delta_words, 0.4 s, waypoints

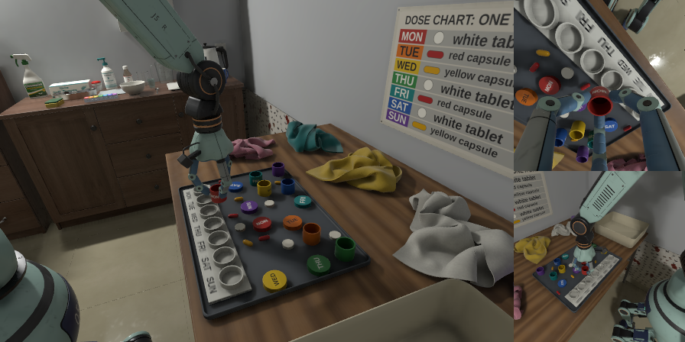R -114 356 574, 1 100 0, -56 1 83, 32, tips 0 -23 146, 21 12 146, -22 13 146. Camera 1220, -3 48 88, 100 6 0

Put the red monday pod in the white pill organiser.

R left 54 down 4 away 79 tipaway 0 close 15t500509497i488493495m512493495
